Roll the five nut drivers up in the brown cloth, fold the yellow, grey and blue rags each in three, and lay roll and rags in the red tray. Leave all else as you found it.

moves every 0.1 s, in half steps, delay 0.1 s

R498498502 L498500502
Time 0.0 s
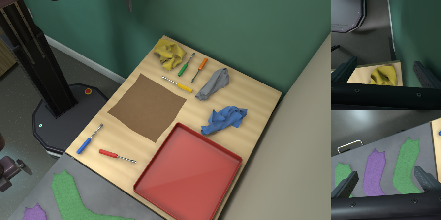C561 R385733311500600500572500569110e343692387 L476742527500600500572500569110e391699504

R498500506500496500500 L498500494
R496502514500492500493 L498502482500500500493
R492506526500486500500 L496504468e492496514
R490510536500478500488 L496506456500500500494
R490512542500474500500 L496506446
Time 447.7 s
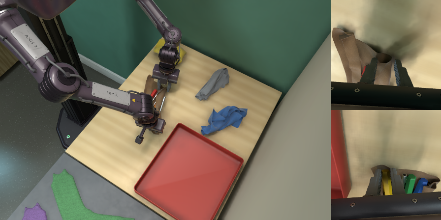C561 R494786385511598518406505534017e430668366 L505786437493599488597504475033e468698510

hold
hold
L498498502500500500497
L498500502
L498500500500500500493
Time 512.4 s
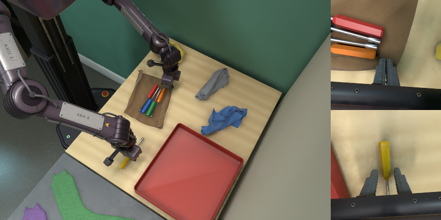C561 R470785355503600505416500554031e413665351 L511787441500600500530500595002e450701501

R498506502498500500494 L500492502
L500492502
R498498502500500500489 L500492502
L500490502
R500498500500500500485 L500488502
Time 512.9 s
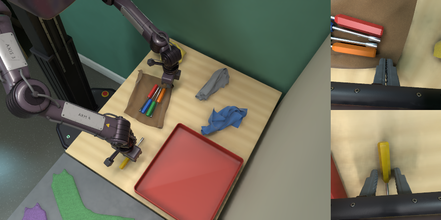C561 R469787355503600504416500554027e413666352 L511785441500600500530500595002e449701501

L500490502
R498498502500500500491 L500492502
R498498502500500500491 L500494502
R498498502500500500491 L500494500
hold
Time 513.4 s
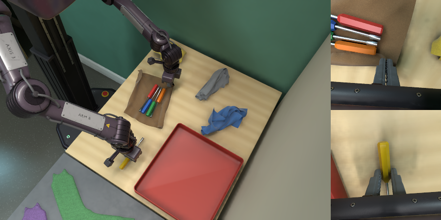C561 R470787355503600505416500554018e413666352 L512783441500600500530500595002e449701501

hold
hold
hold
L500498502
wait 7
L500500504
hold
hold
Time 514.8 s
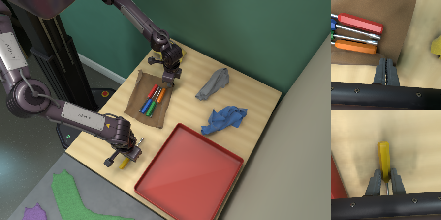C561 R470787355502600505416500554018e413666352 L512783441500600500530500595002e449701501

L498498502
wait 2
R500494502 L502498502498502500500
R500490502 L506498500498504500500
R498486502 L510498496498504500500
R496482504 L516496494498506500500
R498480506 L518496494498508502500
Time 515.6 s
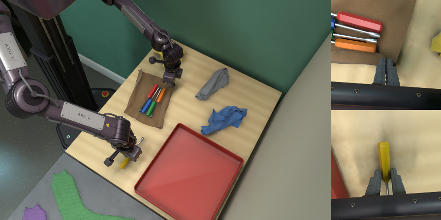C561 R470785355502600505416500554018e413665351 L513783441500600499532501595002e450701501

R498480506 L518496492496508502500
R498480504 L518498490496508500500
R496480506 L518498490496508500500
R496480510 L518500490498508502500
R494482512 L520500490498506502500
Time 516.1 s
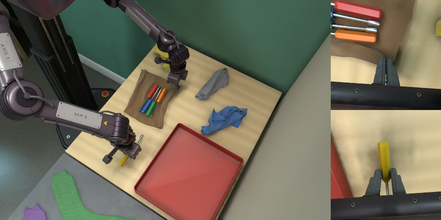C561 R469780356503600505416500554018e410662348 L518782438498600497539504592002e454701497

R494482514 L520502492496506500500
R492484516 L520502492496508500500
R492484516 L518500490498508500500
R492486518 L516500490498508500500
R494488518 L516498490496508500500
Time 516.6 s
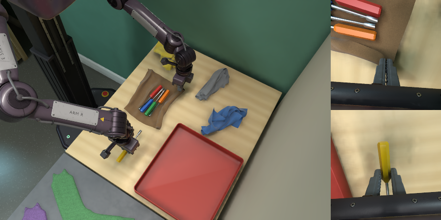C561 R468776359502600505416500554018e408660346 L524783435497600495545506589002e459699493

R494488518 L516494492498508500500
R496490518 L514490490498508500500
R496490518 L512490492498508500500
R496492518e508494500 L508488494498506500500
R496494516 L504488498500504500500
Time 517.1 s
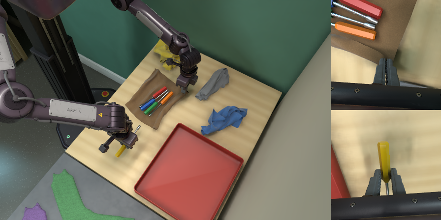C561 R466774363503600505416500554018e406660345 L528782432496600493552508585002e464697490

R498494516 L500488500
R498496514 L498486500
R498496512 L496484500
R498498512 L498484500
R498498512 L498484500
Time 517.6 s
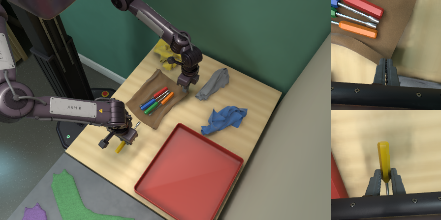C561 R466773367502600505416500554018e407659345 L529778431496600493553508584002e464697489

R498496512 L498484500
R498496510 L496484502
R500498508 L496482500
R500498506 L498486500
L500490500
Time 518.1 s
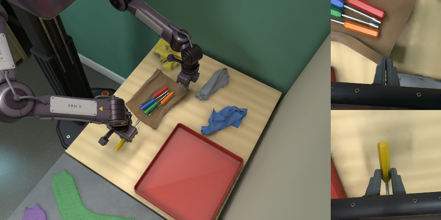C561 R466772369502600505416500554018e407659345 L528774430496600493553508584002e462698490

hold
hold
L498498502
hold
hold
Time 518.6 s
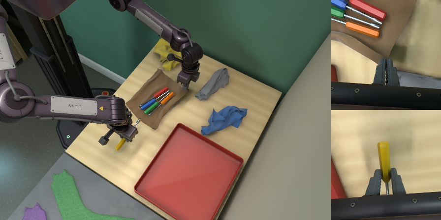C561 R466772369502600505416500554018e407659345 L528773430496600493553508584002e462698489

hold
R502498514 L500498502498502502500
R508498526500502500500 L500500502
R514498540500506500500 L498500504498500502500
R518498550500508500500 L498502504496500502500
R519498560500506500500 L498502504
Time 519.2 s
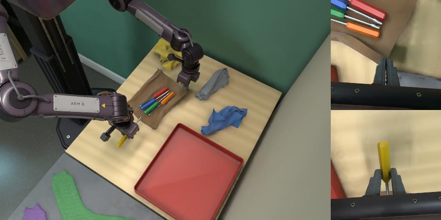C561 R468772374503600505417499556018e409661347 L528773430494600492554510584002e462698489

R521498562500506498500 L498502504496500502500
R521500560500508498500 L498502504496500502500
R524498554500508500500 L498502502496500502500
R524498552502508500500 L498502502496500502500
R526498552502508500500 L498502502496500502500
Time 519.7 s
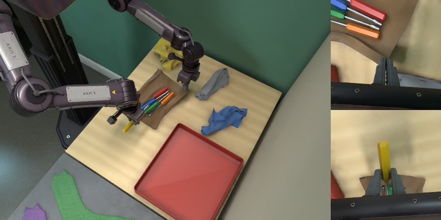C561 R474772390503600505421500561018e416666353 L528774431493599488553514583002e461698488

R526500550500508500500e536508530 L496502502496500502500
R528498548500508498500 L496502502498500502500
R532500546502506498500 L496502502498500502500
R532502546502506500500 L496502502498500502500
R532504546500506500500 L496502502496500502500
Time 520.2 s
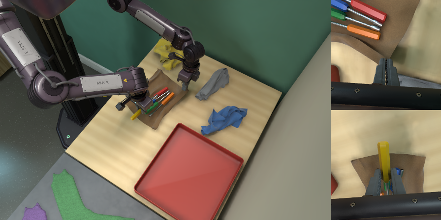C561 R482773403504600506426499567018e424669361 L528775431491598485553517583002e461698487

R530504544500506500500 L498502502
R526504540502506498500 L498502502498500502500
R522504534502506498500 L496500502498500502500
R518506524 L496500500
R514506518500504500500 L496500500498500500500
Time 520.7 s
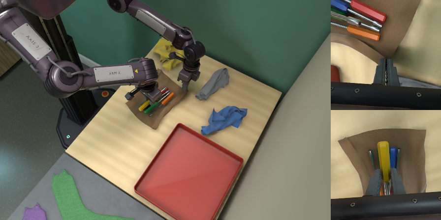C561 R490774414505600507430498571018e431672372 L528776431489598483553521583002e460698487

R508508512
R506510508 L498500502
R504512506
R502512504
R500510502
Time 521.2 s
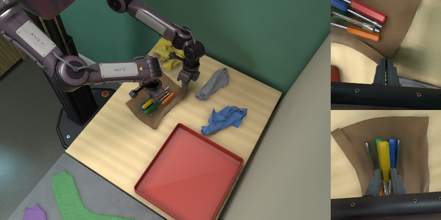C561 R493777418505600507431498572018e434673377 L528777431489598482553521582002e460698487

R498506502
hold
hold
R498498498
hold
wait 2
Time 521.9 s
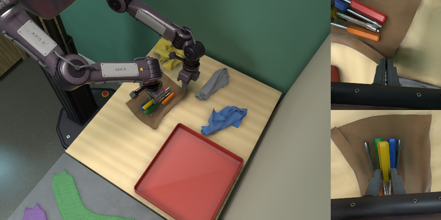C561 R494779418505600507431498572018e434674379 L528777431489598482553521582002e460698487

hold
hold
R496498498 L496498498
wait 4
R496500502
R496504500
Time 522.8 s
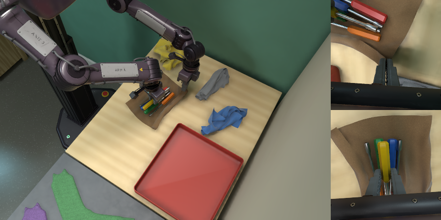C561 R493779418505600507431498572018e434674378 L527777431489598482553521582002e460698487

R498506500
R498506500
R498508502
R496508502502500500500
R496506500
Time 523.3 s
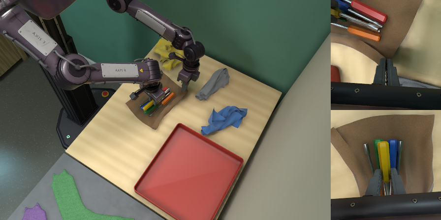C561 R494782418505600507431498572018e434674380 L527777431489598482553521582002e460698487

R498504500
hold
hold
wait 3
R496498500500500500504
hold
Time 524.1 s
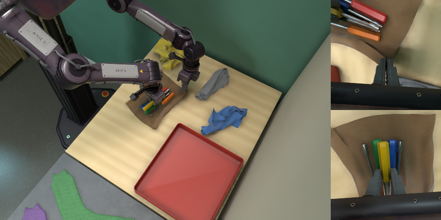C561 R493783418505600508431498572018e434675380 L527777431489598482553521582002e460698487

R498498500500500500510
R498498500500500500505
R498496500
R498492498
R496484498
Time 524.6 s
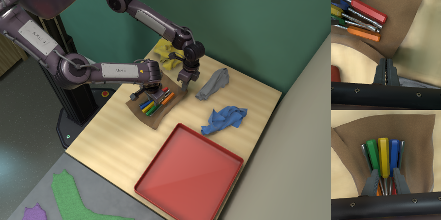C561 R493782418504600508431497572028e434675380 L527777431489598482553521582002e460698487

R496476498500500500510
R496472496498502500506
R496472496
R494476496500508500500e500488486
R494484490502518500500
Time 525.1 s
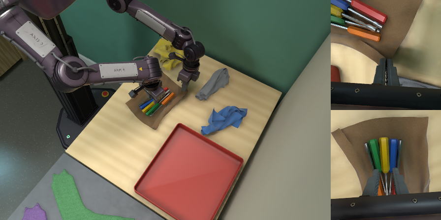C561 R493776417505600507432498573032e434673377 L527777431489598482553521582002e460698487

R492488482502524502500
R488490476502528502500
R488490472502528502500
R488492468502528502500
R490492466502526502500
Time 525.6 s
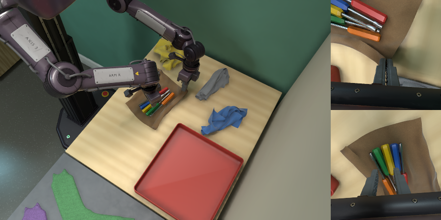C561 R491773411505600507452496587029e430673371 L527777431489598482553521582002e460698487

R488494464500526502500
R492494468500528502503
R494496472502528502500
R496498476502528502500
R496500480500528502500
